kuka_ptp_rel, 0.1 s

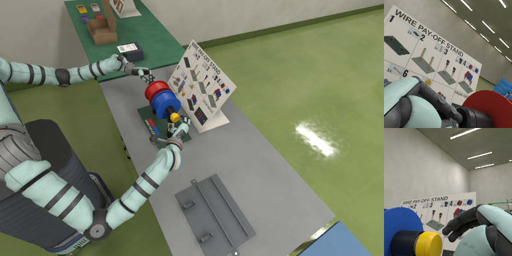R joints 19 54 5 97 114 -40 17, 568 -330 180, 37 82 -44, 89 -18 43, 47, tips 12 7 105, 18 67 106, 3 67 105. L joints 56 17 -22 71 99 -48 48, 621 -56 180, -19 -97 -18, -98 19 0, 0, tips 10 -36 103, 19 -39 105, 3 -42 106. Torso joints 238. Base. Camera 208 -742 833, 46 42 -78, 75 -66 9

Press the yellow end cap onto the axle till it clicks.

R: PTP_REL {A1 -0.09, A2 0.00, A3 0.18, A4 -0.11, A5 0.28, A6 -0.19, A7 -0.19}
R: GRIP(46.1)
